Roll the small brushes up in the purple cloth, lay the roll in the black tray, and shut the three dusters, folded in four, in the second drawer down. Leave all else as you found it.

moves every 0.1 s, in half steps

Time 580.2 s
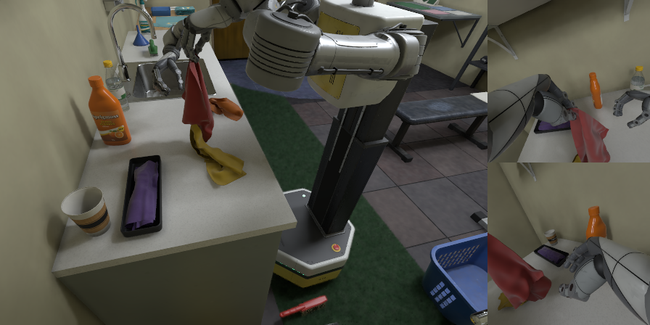C542 R434604469547563439422498437034t514525634i525576635m506576635r489576631e488558580 L461562437468593518585519550000t518455635i527445636m506444636r489449632e514534354

R516490481497490495500 Lt502480492
R519488477495488495500 Lt502480492
R519486477495488495500 Lt502480492
R521488478495488495500 Lt502480492
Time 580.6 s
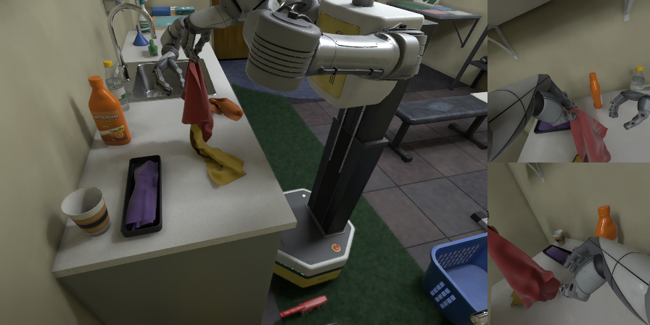C542 R437601465555560441427499431034t514525634i525576635m506576635r489576631e486561578 L461562437468593518585519550000t518455635i527445636m506444636r489449632e514534354

R521488478495490495500 Lt502480492
R521490478495490493500 Lt502480492
R519490475495488493500 Lt502480492
R519492475495488495500e484506477 Lt502480492
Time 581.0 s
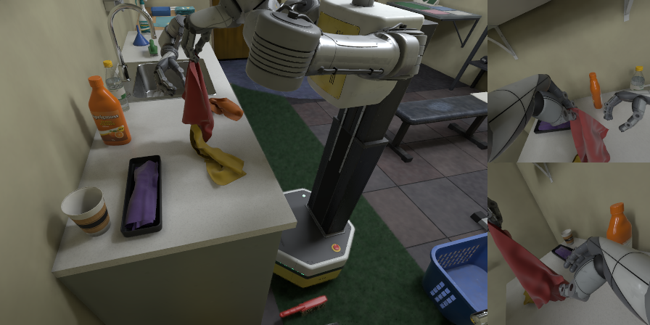C542 R441598460562555444433499426034t514525634i525576635m506576635r489576631e484564574 L462562437468593518585519550000t518455635i527445636m506444636r489449632e514534354

R521498478496492497500e487502481 Lt502480492
R522504480498496498500 Lt502480492
R524510480 Lt502480492
R524514482 Lt502480492
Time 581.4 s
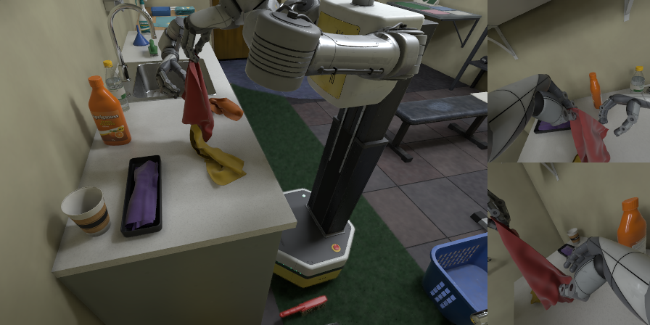C542 R445599456565553445436499423034t514525634i525576635m506576635r489576631e482564572 L461562437468593518585519550000t518455635i527445636m506444636r489449632e514534354

R524516482 Lt502480492
R520516483 Lt502480492
R517512485 Lt502480492
R512508490 Lt502480492
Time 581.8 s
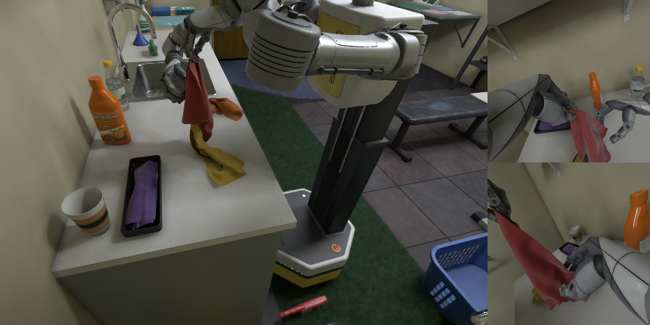C542 R449602453565553445436499423034t514525634i525576635m506576635r489576631e482566572 L461562437468593518585519550000t518455635i527445636m506444636r489449632e514534354

R507504495 Lt502480492
Lt502480492
Lt502480492
Lt502480492
Lt502480492
Lt502480492
Lt502480492
R505502497 Lt502480492
R505502495500500502500 Lt502480492
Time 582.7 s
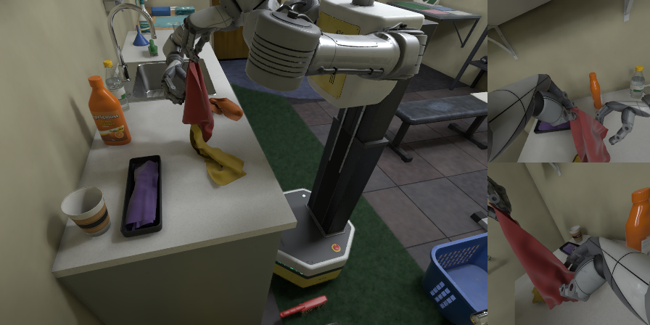C542 R450602452565553445436499423034t514525634i525576635m506576635r489576631e482566572 L461562437468593518585519550000t518455635i527445636m506444636r489449632e514534354

R505502495 Lt502480492
Lt502480492
Lt502480492
Lt502480492
Lt502480492
Rt500503500i500498500m500498500r500498500 Lt502480492
Rt501505500i500495500m500495500r500496500 Lt502480492
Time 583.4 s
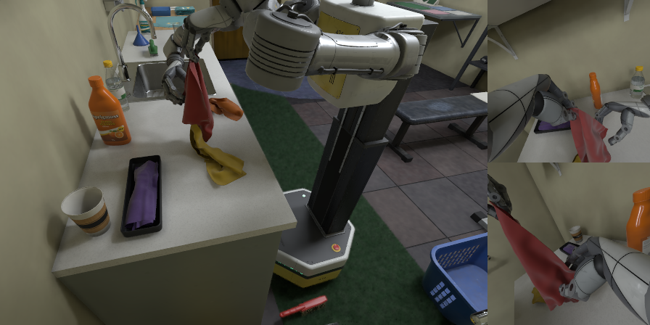C542 R450602452565553445436499423033t514526634i525575635m506575635r489576631e482566572 L461562437468593518585519550000t518455635i527445636m506444636r489449632e514534354

Rr500496500 Lt502480492
Rt501504500i500495500m500495500r500496500 Lt502480492
Rt501504500i500495500m500495500r500496500 Lt502480492
Ri500495500m500495500r500496500 Lt502480492
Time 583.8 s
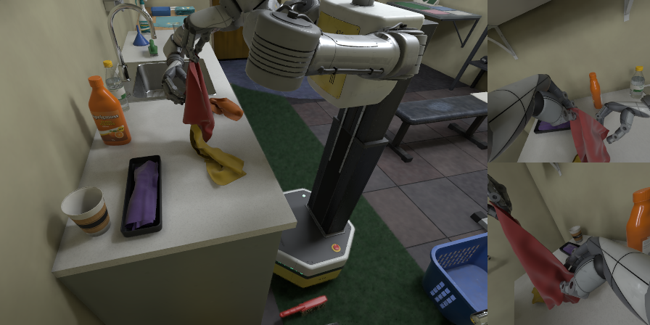C542 R450602452565553445436499423021t515532634i525569635m506569635r489571631e482566572 L461562437468593518585519550000t518455635i527445636m506444636r489449632e514534354

Rt501503500i500495500m500495500r500496500 Lt502480492
Rt501503500i500495500m500495500r500496500 Lt502480492
Rt501504500i500495500m500495500r500496500 Lt502480492
Ri500495500m500495500r500496500 Lt502480492
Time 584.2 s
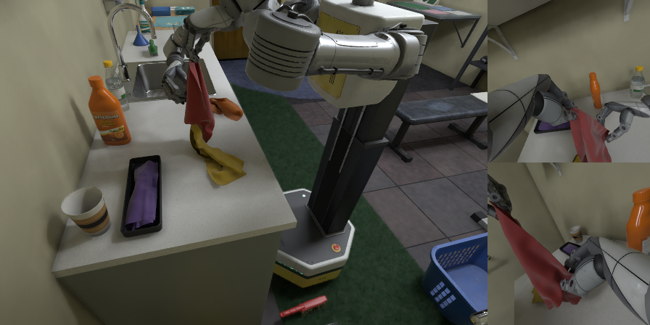C542 R450602452565553445436499423011t516535634i525563636m506562635r489566631e482566572 L461562437468593518585519550000t518455635i527445636m506444636r489449632e514534354

Rt501504500i500495500m500495500r500496500 Lt502480492
Ri500494500m500495500r500496500 Lt502480492
Rt501504500i500494500m500495500r500496500 Lt502480492
Rt501504500i500494499m500495500r500496500 Lt502480492
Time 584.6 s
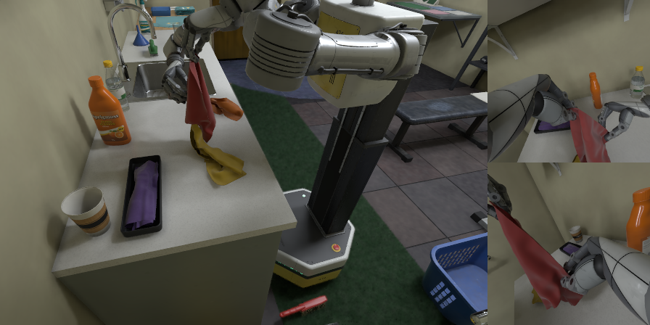C542 R450602452565553445436499423000t517540634i525556636m506556635r489561631e482566572 L461562437468593518585519550000t518455635i527445636m506444636r489449632e514534354

Ri500495499m500495500r500496500 Lt502480492
Rt501504500m500496500r500496500 Lt502480492
Rt501505500r500495500 Lt502480492
Rt501506500i499497499r500495500 Lt502480492
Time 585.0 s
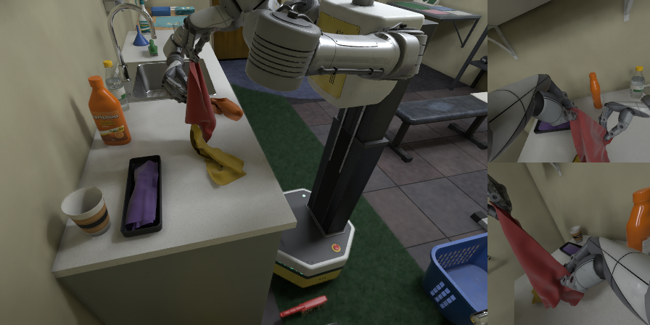C542 R450602452565553445436499423000t517540635i526554636m507553637r489555631e482566572 L461562437468593518585519550000t518455635i527445636m506444636r489449632e514534354

Rt501507498i498495498m500496498r500496500 Lt502480492
Rt502514495i497491497m500494497 Lt502480492
Rt502521492i496488495m499492495 Lt502480492
Rt502521492 Lt502480492
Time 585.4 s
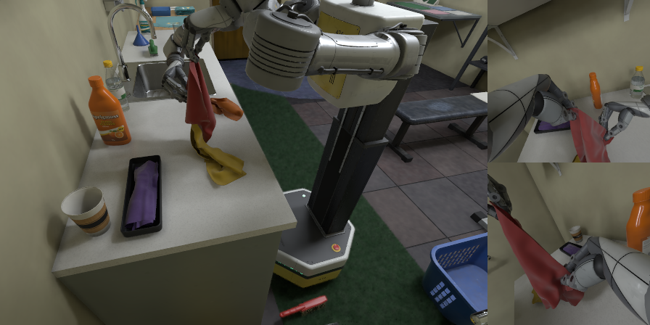C542 R450602452565553445436499423000t517542635i525553635m507553636r489551631e482566572 L461562437468593518585519550000t518455635i527445636m506444636r489449632e514534354

Rt502521492m499492496 Lt502480492
Rt502520492 Lt502480492
Rt502520492 Lt502480492
Rt502520493 Lt502480492
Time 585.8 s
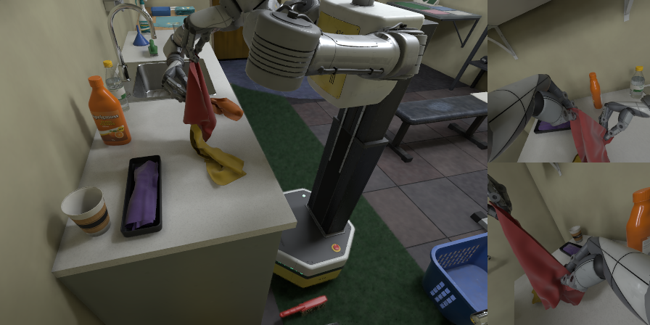C542 R450602452565553445436499423000t517542635i524553635m507553636r489551631e482566572 L461562437468593518585519550000t518455635i527445636m506444636r489449632e514534354

Rt502520493 Lt502480492
Rt502520493 Lt502480492
Rt502520492i498488495 Lt502480492
Rt502520492 Lt502480492
Rt502520492 Lt502480492
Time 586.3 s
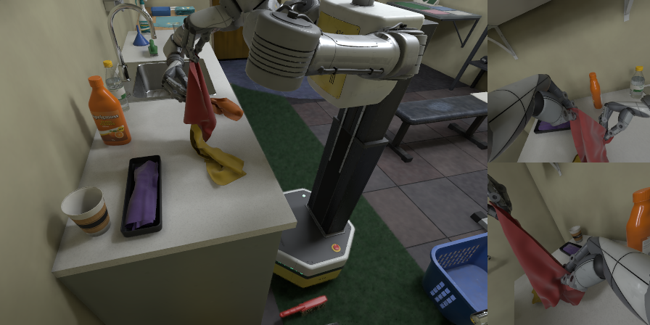C542 R450602452565553445436499423000t517542635i527552635m507553636r489551631e482566572 L461562437468593518585519550000t518455635i527445636m506444636r489449632e514534354

Rt502520493i495490496 Lt502480492
Rt502520493 L503500496t502480492
R498500498t502520493 L499500496t502480492 B498500500
R493500497t502520493 L494502497t502480492 B495500500
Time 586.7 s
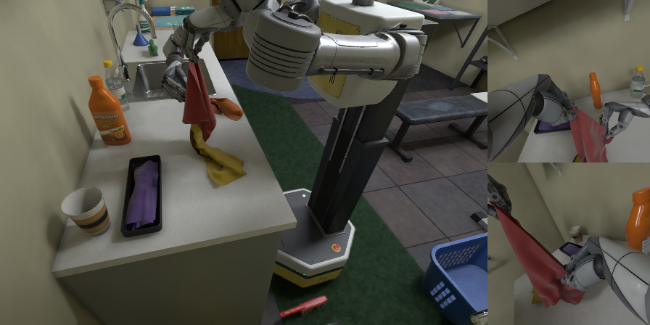C542 R450603452565553445436499423000t517542635i526552635m507553637r489551631e482566572 L461562437468593518585519550000t518455635i527445636m506444636r489449632e514534354

R491500496t502520493 L491502496t502480492 B493500500
R489500496t502520493 L489500494t502480492 B491500500
R483502493t502519493 L482500490t502480492 B489500500
R478502488t502519493 L478502488t502480492 B487501500
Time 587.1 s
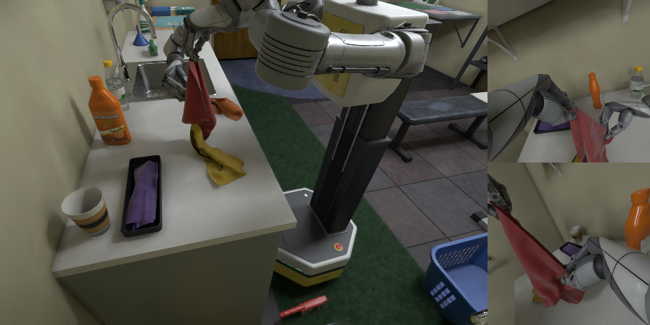C542 R450602453565553445436499423000t517543635i526552635m507553637r489551631e484567570 L461561438468593518585519550000t518455635i527445636m506444636r489449632e518534355

R474502485t502519493 L474504487t502480492 B486501501
R472502486t502519493 L474504485t502480492 B485501500
R472500488t502519493 L472502486t502480492 B485500500
R471500492t502519493 L471500490t502480492 B485500499
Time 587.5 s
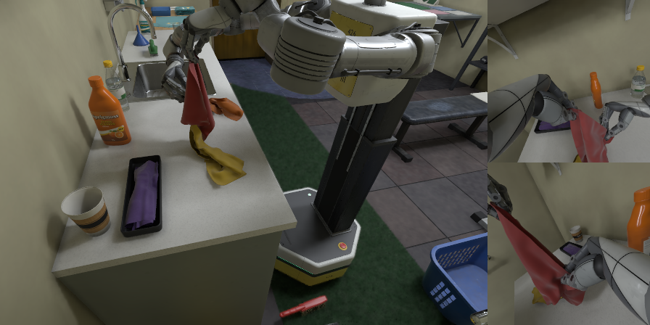C542 R450602451565553445436499423000t517543635i526552635m507553637r489551631e488569566 L461562436469593518585519550000t518455635i527445636m506444636r489449632e524536355

R471500492t502519493e488500477 L472500497t502480492 B484500499
R470500496t502519493e487496475 L472498497t502480492 B484500499
R476498495t502519493 L476496495t502480492 B484500500
R477498492t502519493 L479498492t502480492 B485500500
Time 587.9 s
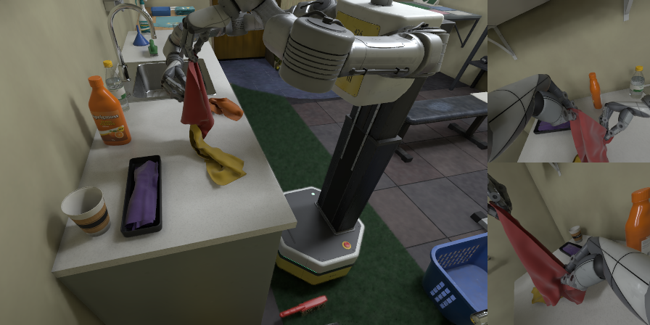C542 R450603452565553445436499423000t517543635i526552635m507553637r489551631e492569564 L461561438469593518585519550000t518455635i527445636m506444636r489449632e529536358

R476500489t502519493 L478502490t502480492 B485500500
R478502490t502519493 L478502490t502480492 B487500500
R481502492t502519493 L479502492t502480492 B488501500
R485500495t502519493 L485500495t502480492 B491501500
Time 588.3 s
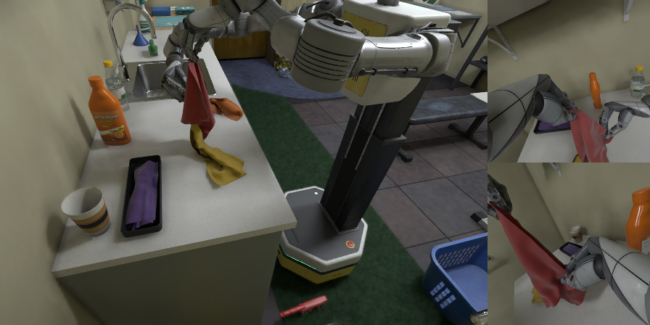C542 R450603452565553445436499423000t517543635i526552635m507553637r489551631e495570561 L461562437469593518585519550000t518455635i527445636m506444636r489449632e534537360

R489500496t502519493 L489500494t502480492 B492500500
R493500495t502519493 L493500497t502480492 B494500500
R496502497t502519493 Lt502480492
Rt502519493 Lt502480492
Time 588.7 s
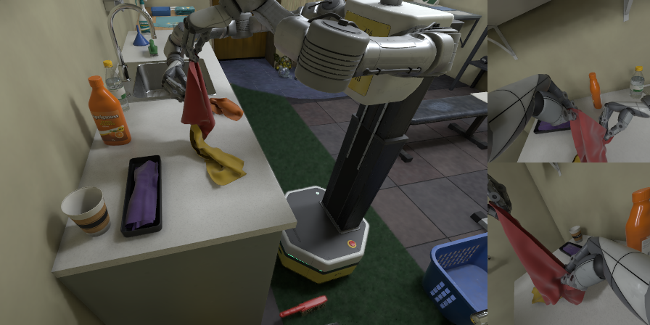C542 R450602452564553445436499423000t517543635i526552635m507553637r489551631e497571559 L461561438468593518585519550000t518455635i527445636m506444636r489449632e537537361

Rt502519493 Lt502480492
Rt502519493 Lt502480492
Rt502519493 Lt502480492
Rt502519493 Lt502480492
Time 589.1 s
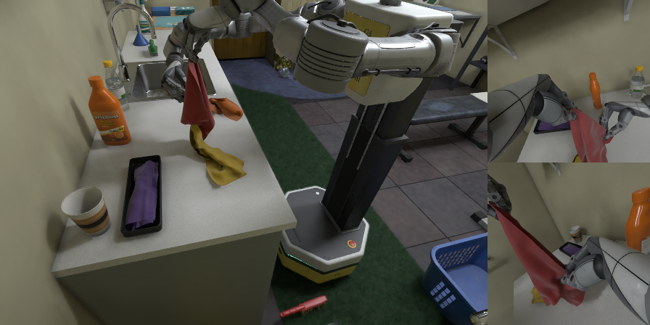C542 R449603452565553445436499423000t517543635i526552635m507553637r489551631e497571559 L461562437468593518585519550000t518455635i527445636m506444636r489449632e537537361

Rt502519493 Lt502480492
Rt502519493 Lt502480492
R502500498t502519493 Lt502480492
Rt502519493 Lt502480492
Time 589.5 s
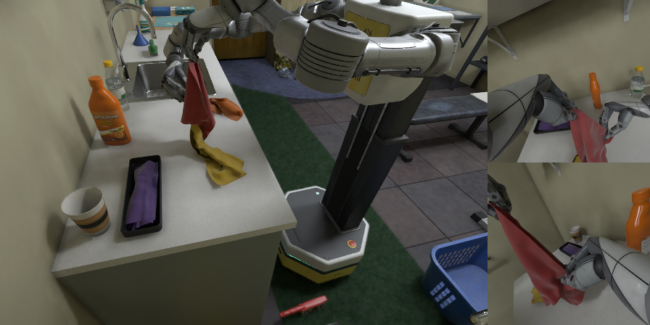C542 R449603452564553445436499423000t517543635i526552635m507553637r489551631e497571559 L461562437468593518585519550000t518455635i527445636m506444636r489449632e537537361

Rt502519493 Lt502480492
Rt502519493 Lt502480492
Rt502519493 Lt502480492
Rt502519493 Lt502480492
